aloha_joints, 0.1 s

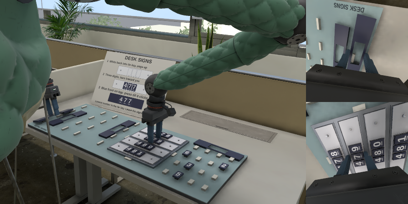R joints 70 64 -110 115 62 -60 1, 567 -361 40, 0 0 -100, -86 51 0, 39. L joints 58 37 -84 87 81 -69 17, 755 121 35, -15 -25 -96, 50 82 -29, 42. Torso joints 817. Camera -483 -436 560, 94 8 -34, 9 -100 3
[1.018, 0.640, -1.474, 1.526, 1.418, -1.212, 0.289, 0.38, 1.221, 1.118, -1.923, 2.014, 1.083, -1.054, 0.021, 0.35, 0.817]

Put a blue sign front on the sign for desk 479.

[1.023, 0.645, -1.471, 1.532, 1.422, -1.220, 0.290, 0.31, 1.227, 1.123, -1.919, 2.023, 1.088, -1.062, 0.020, 0.44, 0.817]
